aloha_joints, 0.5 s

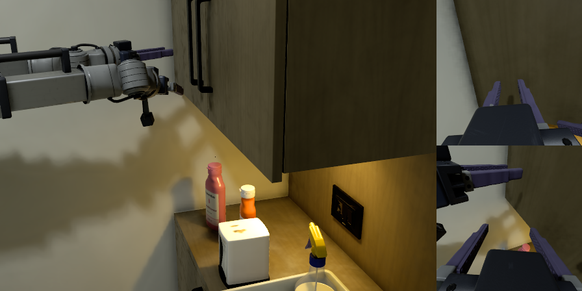R joints -14 95 123 65 -54 -75, 745 180 458, 40 85 -34, 91 -42 0, 80. L joints 2 39 55 -94 -17 94, 769 260 543, 95 32 2, 32 -95 0, 32. Torso joints 840. Camera 539 -1026 744, 26 90 -34, 96 -28 -2
[0.026, 0.039, 0.055, -1.641, -0.304, 1.638, 0.40, -0.239, 0.095, 0.123, 1.142, -0.944, -1.312, 1.00, 0.840]

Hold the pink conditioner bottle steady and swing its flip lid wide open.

[0.027, 0.038, 0.055, -1.582, -0.303, 1.582, 0.40, -0.241, 0.096, 0.123, 1.120, -0.947, -1.299, 1.00, 0.782]
